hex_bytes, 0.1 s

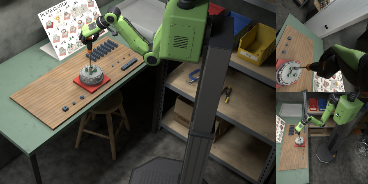R -207 1154 1585, -15 89 43, -95 -1 -31, 23, tips 15 26 124, 24 65 125, 7 62 125, -11 43 56. Base. Camera 2317, 3 69 73, 100 -4 0

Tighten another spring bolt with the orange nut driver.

8027FF80C800800800EB2800800800800800800800800800800800800800800800
